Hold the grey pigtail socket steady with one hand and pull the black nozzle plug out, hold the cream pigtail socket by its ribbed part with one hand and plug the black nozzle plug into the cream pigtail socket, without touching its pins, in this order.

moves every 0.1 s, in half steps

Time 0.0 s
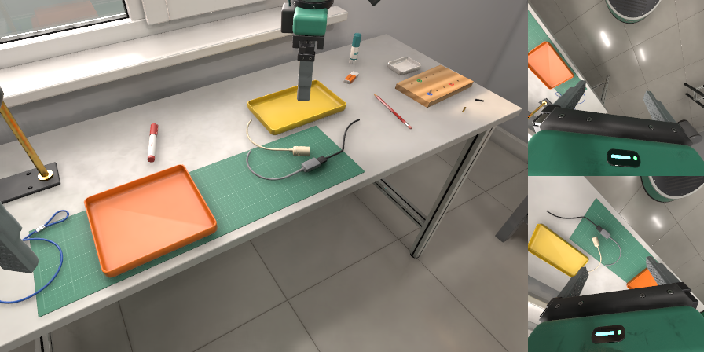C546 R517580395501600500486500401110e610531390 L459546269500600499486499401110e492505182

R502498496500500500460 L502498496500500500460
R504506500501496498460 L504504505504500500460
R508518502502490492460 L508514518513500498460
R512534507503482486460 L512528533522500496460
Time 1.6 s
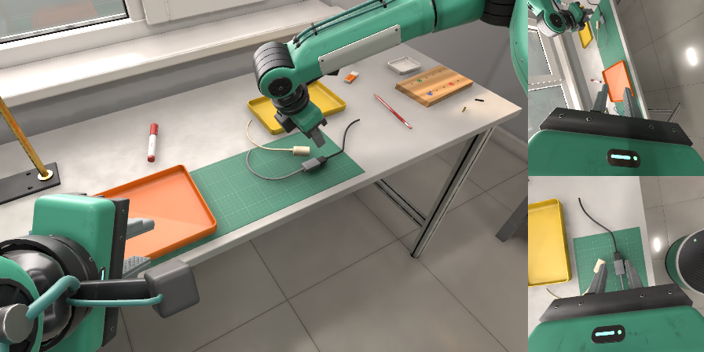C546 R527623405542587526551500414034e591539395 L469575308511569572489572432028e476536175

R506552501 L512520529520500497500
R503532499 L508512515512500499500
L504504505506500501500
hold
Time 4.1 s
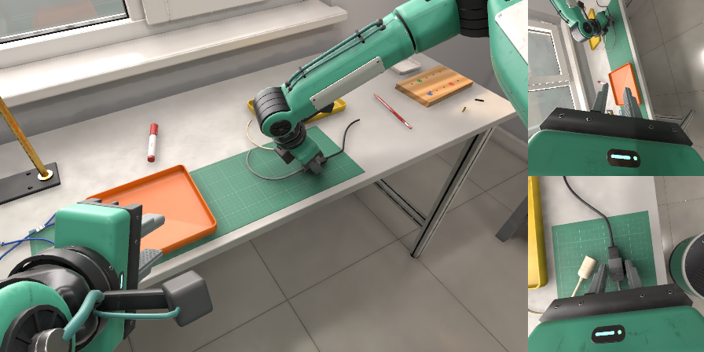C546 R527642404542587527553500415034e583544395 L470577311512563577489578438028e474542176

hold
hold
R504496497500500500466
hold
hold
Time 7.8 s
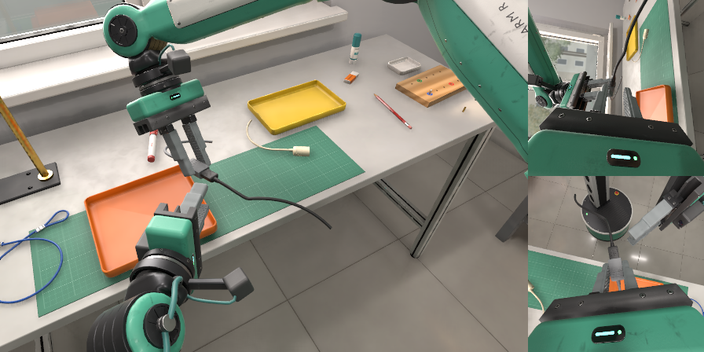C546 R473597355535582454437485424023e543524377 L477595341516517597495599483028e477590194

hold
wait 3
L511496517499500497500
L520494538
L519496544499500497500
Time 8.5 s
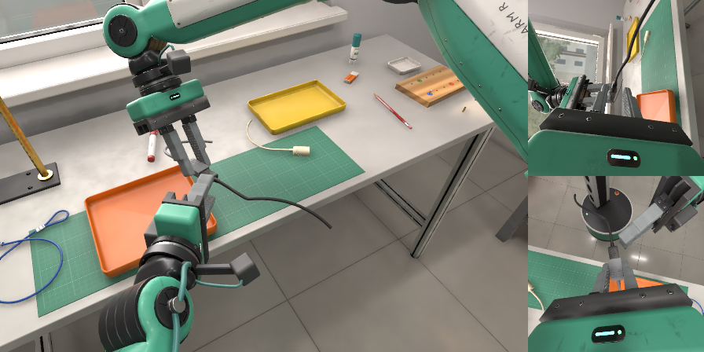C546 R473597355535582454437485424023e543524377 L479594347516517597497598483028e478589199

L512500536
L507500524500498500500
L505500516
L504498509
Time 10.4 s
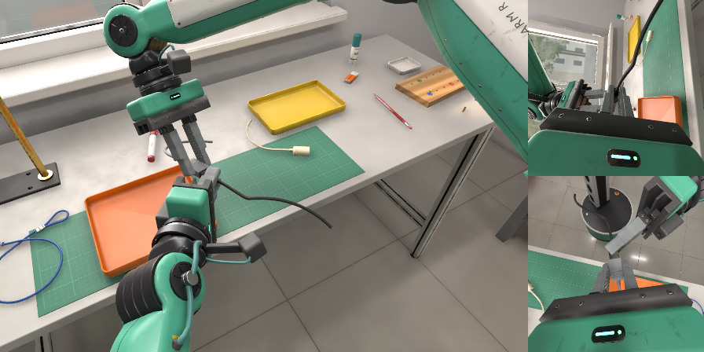C546 R473597355535582454437485424023e543524377 L480595352516518597497598483009e480589206

L508496493
L512496490
L517496486
L520494484
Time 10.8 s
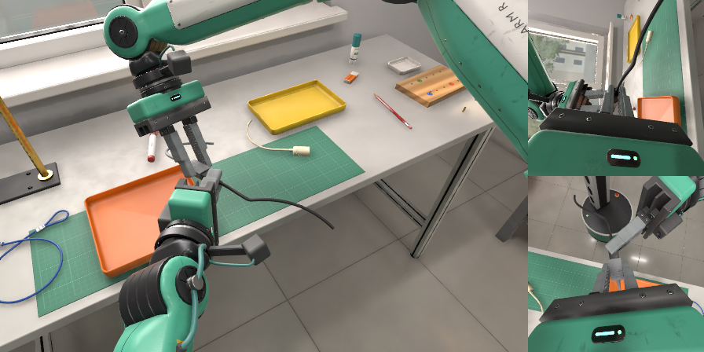C546 R473597354536581454437485424023e543524377 L481595351515518597498598483009e479587204

L526494482
L527492480
L522494480
L519494485
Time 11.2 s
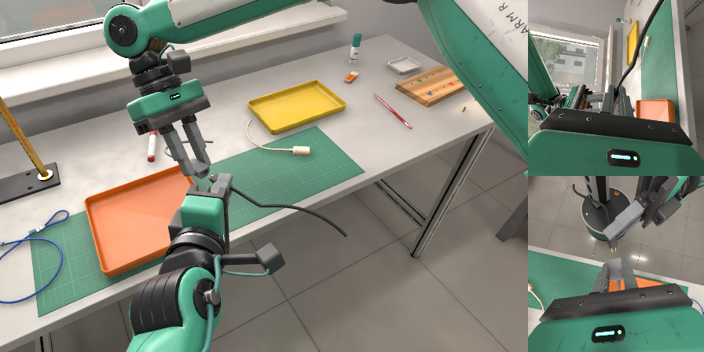C546 R473597355535582454437485424023e543524377 L486594348515518597497598482009e477582201

hold
hold
hold
hold
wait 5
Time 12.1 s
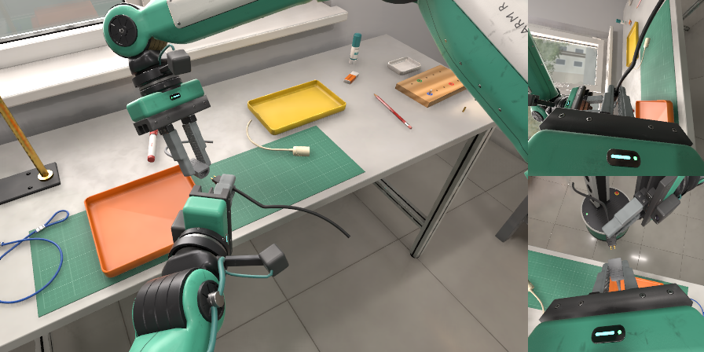C546 R473597355535582454437485424023e543524377 L486594348516518597497598482009e477580200

R516502509502492501500 L498494474502500496500
R532510521504482502500 L493488453503500490500
R547516532504474502500 L487484443501498480500e492518448
R556520539505466503500 L488484450503496470500e496524457
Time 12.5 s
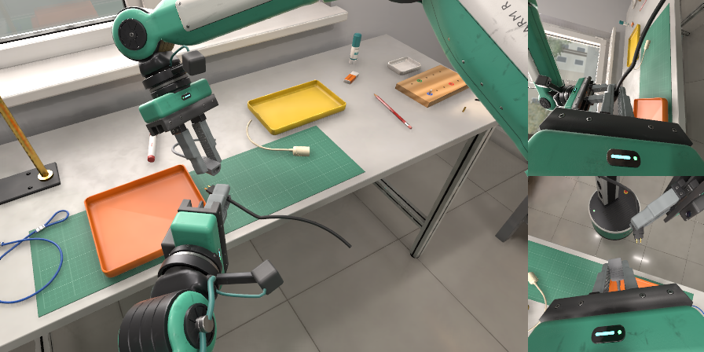C546 R478599359539583460446485417023e546524379 L484593340516516597505598483009e475582193

R563522547506462501500 L487488468503496465500
R564522550506462501500 L489494487504496463500
R562522549506462501500 L489494499504496463500
R563524547506462501500 L490494502504494463500
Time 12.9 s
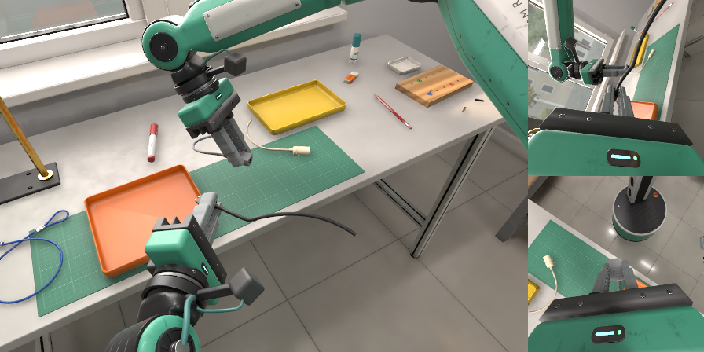C546 R491605370547585475472488405023e554526383 L481591336516509598532594486009e476589189

R561522547508462502500 L490492502505494464500
R563522547508462502500 L491492500505494464500
R560520548505462503500 L491494500504496463500
R560522548505462503500 L490494502503496465500
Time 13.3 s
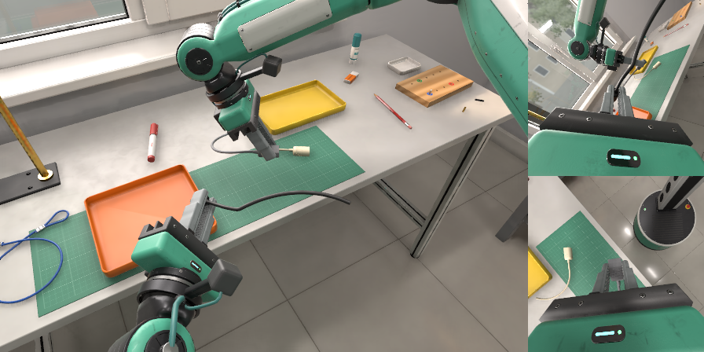C546 R502609379550586491496492400023e564528388 L479590337514503599553584490009e478595189

R560522548506462501500 L489494503504494463500
R560522548506462501500 L488492501504494463500
R559520547508464502500 L488494501503494465500
R559522547508464502500 L488494501505496466500
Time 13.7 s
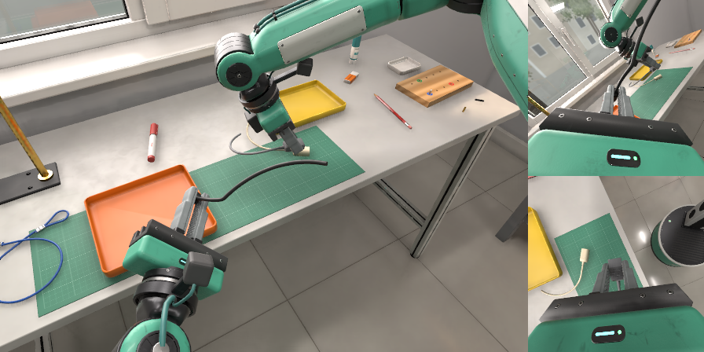C546 R516615392549587510527496404023e577534392 L476589338510497599576564494009e479598190

R559532547506462501500 L490494502505496464500
R555544545506464501500 L488496501504494463500
R539564532504474500500 L488494501503494465500
R525578518504484502500 L488494501504496463500
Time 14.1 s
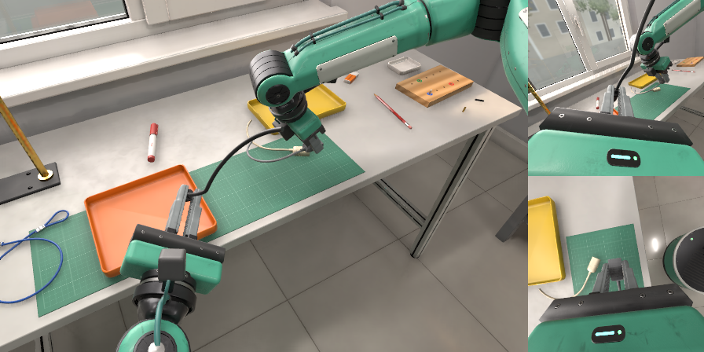C546 R527625401543587524550499413023e591547396 L473588339505492600591542498009e481601191

R512570507 L487496500504496463500
R506552501502498501500 L488496501503494465500
R503536499 L490494502504494468500
R501526498 L493494501503496472500
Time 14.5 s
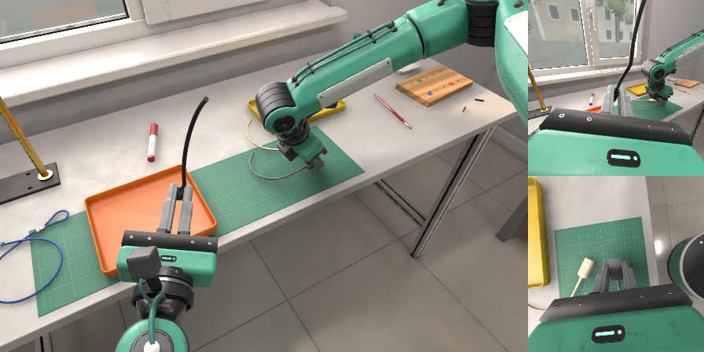C546 R528638402542586527553501415023e588548397 L470588339499489599599517503009e481602192

R501516498 L494496499503498477500
R502512496 L496496498502498483500
L498496499
L501496498
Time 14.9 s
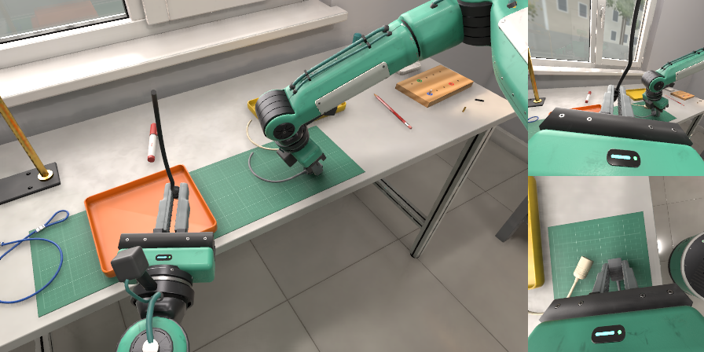C546 R528642402542587527553501415023e586548396 L469587340496488599600504504009e482603192

R503498499 L501498498500500500500
L502498496
hold
R503498499500500500521
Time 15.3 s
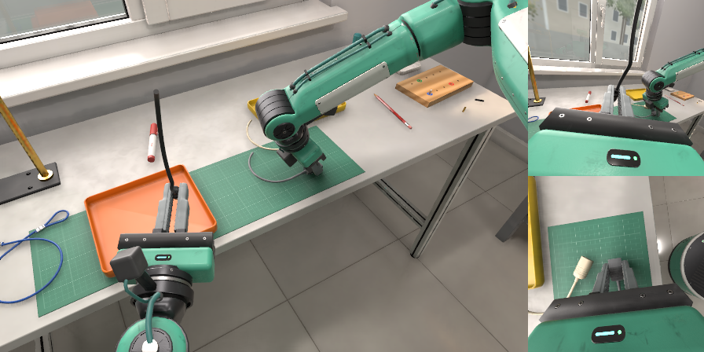C546 R528642402542587527553501415023e586548396 L469588340496488599600504504009e482603192

hold
hold
hold
R502488496 L501496498500500496500
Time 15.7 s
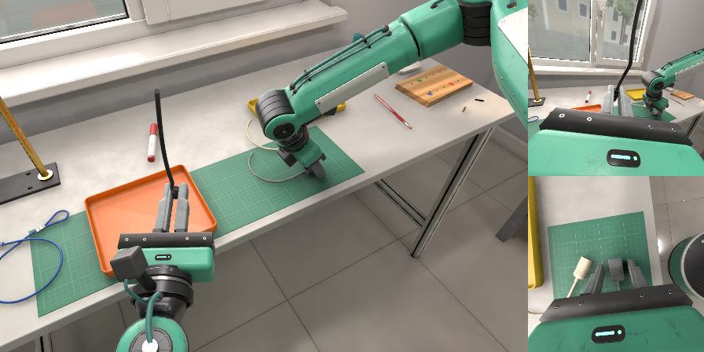C546 R528642402542587527553500415044e586548396 L469588340496488599600504504009e482603192

R502468496 L498496499501498489500
R502450501500504500500 L494496499502496483500
R500438509500512500500 L492496498503496474500
R495444518500520500500 L489496499503496470500
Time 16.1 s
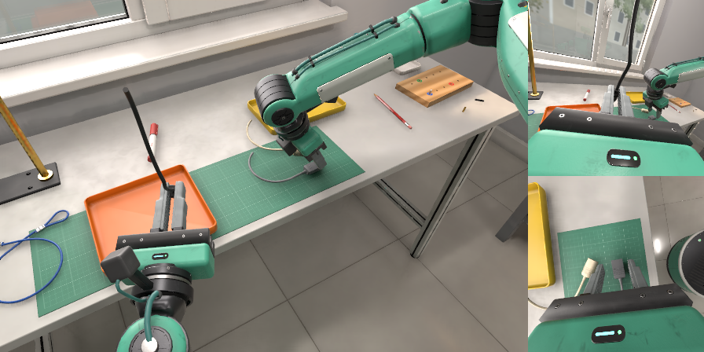C546 R528633403543587525550500413044e590548397 L468587340493488599599491506009e482603193

R492468523500528500500 L488496501502496467500
R490490527499534497500 L487496502503494465500
R489498526498536499500 L487496502503494465500
R487496525500534500500 L488496501505496466500
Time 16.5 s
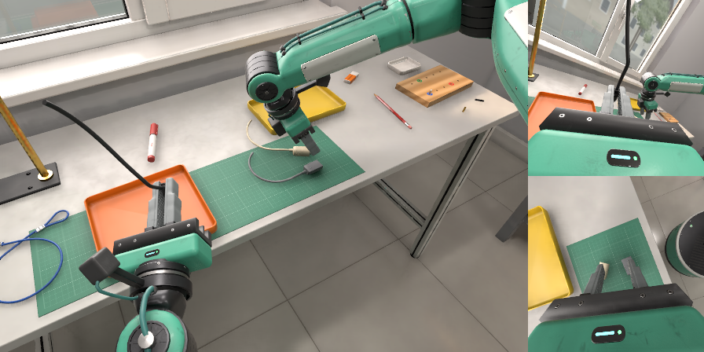C546 R525629409548587514528500404044e584544396 L464587341486489598594466509009e481602194

R489496526500534500500 L489496499505496466500
R489498526500534500500 L491496500504494468500
R489498524502532501500 L491496500503496470500
R490498519502526501500 L493496501503496474500
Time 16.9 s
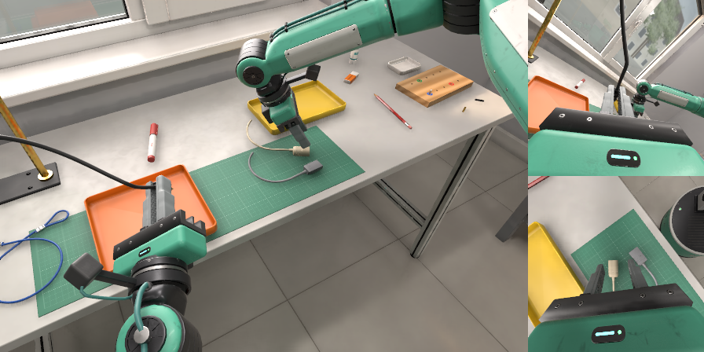C546 R522629415550586501503500400044e578542395 L462587341481490598582444511009e481601194

R492496514500520500500 L496496500501496480500
R495496509500514500500 L498496499502498488500
hold
L502498496501500498500
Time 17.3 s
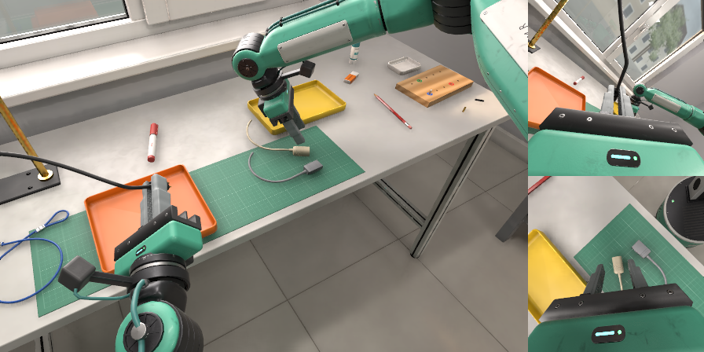C546 R520629417550586496493500400044e574542394 L461587342478491597576436511009e481601195

hold
hold
L501498498
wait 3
R504520497500500500504
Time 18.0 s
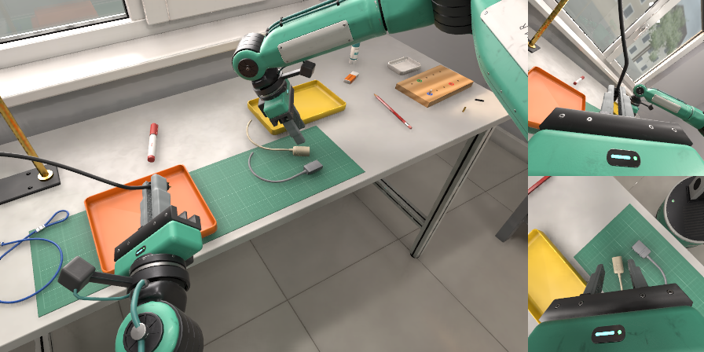C546 R521629417550586496493500400044e575542394 L461587342478491597576436511009e481601195

R504542497
R504546497
R501538498501500503500
R501528498
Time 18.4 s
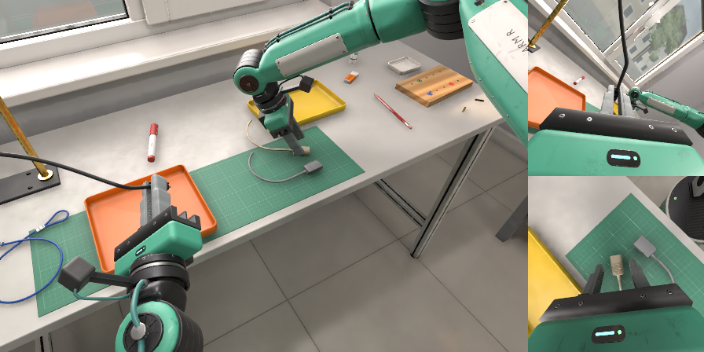C546 R521639417550586496493500400048e571544394 L461587342478491597576436511009e481601195

R504518497
R502508496
hold
hold
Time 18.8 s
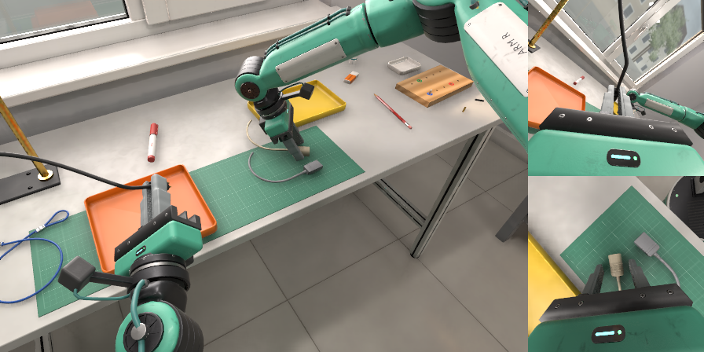C546 R521642417549587496493500400048e570545394 L461587341478491597576436511009e481601195

hold
R503496499500500500460
R503496499500500500460
R502496496500500500460
R502498496500500500475
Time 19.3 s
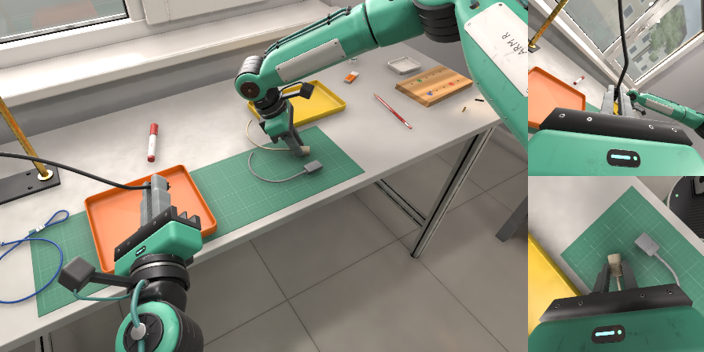C546 R521642417550587496493500400023e570545394 L461587342478491597576436511009e481601195

hold
hold
R503484499
R503462499
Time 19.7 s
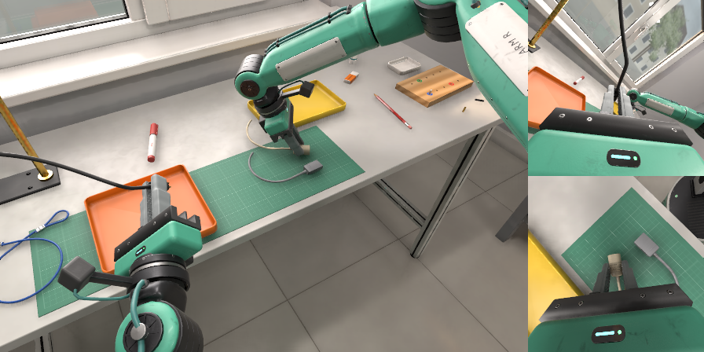C546 R521640417550587496493500400023e571545394 L461587342478491597576436511009e481601195

R502434496500502500500
R498406490500504500500
R493404483498514499500
R486422472496526498500
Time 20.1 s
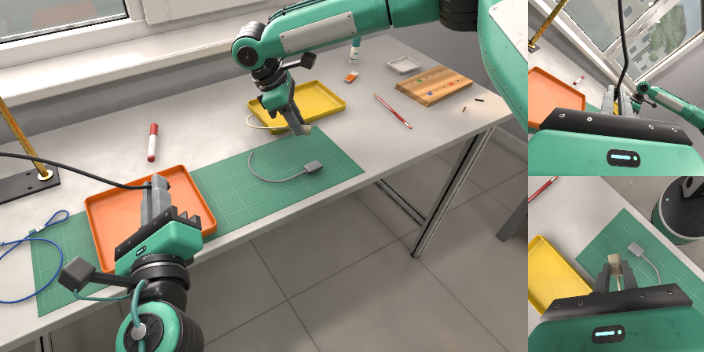C546 R519622415549587492485499401023e577541394 L461586341478491597576436511009e481601195

R480448465496534498500
R477466463496536498500
R475478462494538499500
R473480461494538499500
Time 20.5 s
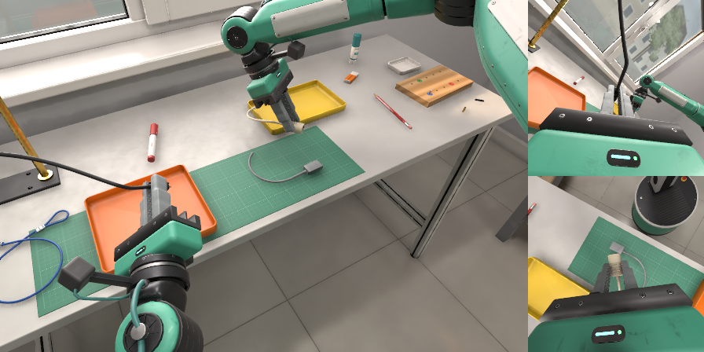C546 R514616407546586476460496409023e574538393 L461587342478491597576436511009e481601195

R475480462496538500500
R476480460496538500500
R475480462496538500500
R474480463496538500500
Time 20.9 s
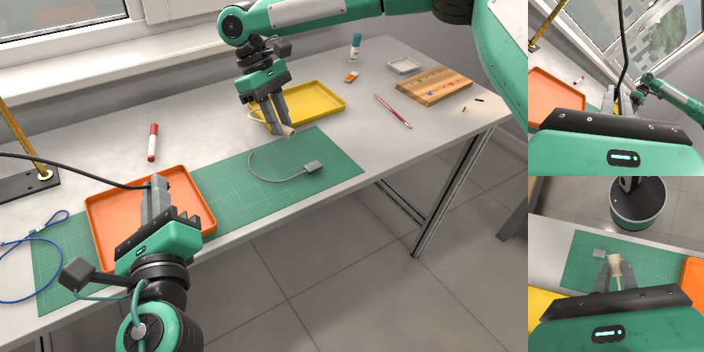C546 R509613400539585464438495421023e573538393 L461587342478491597576436511009e481601195

R472480463495538502500
R473480461495538502500
R474480463496538500500
R474480463496538500500
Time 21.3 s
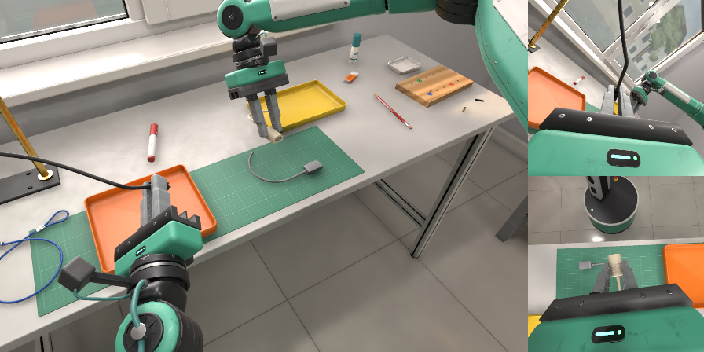C546 R502609393526584452419492442023e575538393 L461587342478491597576436511009e481601195

R474480463496536500500
R473480465496536500500
R471478464496538500500
R471478464495538502500
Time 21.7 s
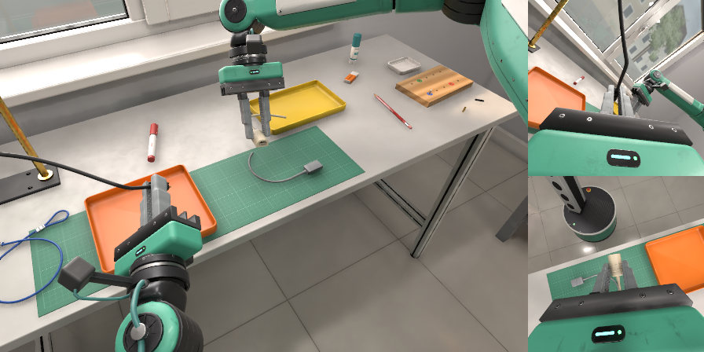C546 R495605384510582443405491470023e578538394 L461587342478491597576436511009e481601195

R473480465495538502500
R473480465494538499500
R472480467494538499500 L501496498500500496500
R471480466496538500500 L496496498501498489500
